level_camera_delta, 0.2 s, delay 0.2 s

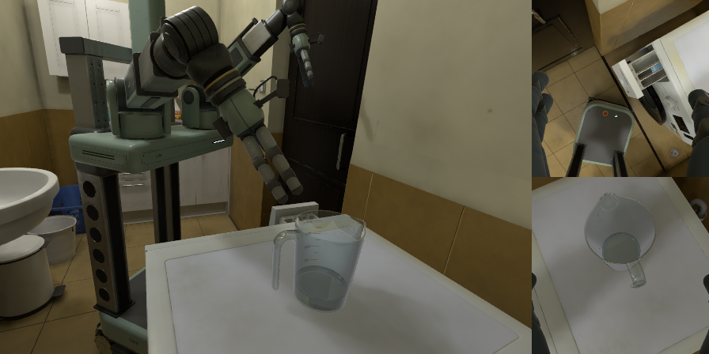R 38 121 408, 61 80 0, 2 -1 -100, 126, tips 0 -87 138, 12 86 139, -12 86 139. L 151 -73 990, 33 93 -15, -13 -12 -98, 126, tips 0 75 145, 12 -74 147, -12 -74 147. Camera 350, 2 29 96, 100 -7 0

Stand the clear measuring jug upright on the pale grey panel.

R498493499500500503500t500499500i500500500m500500500 L500500500
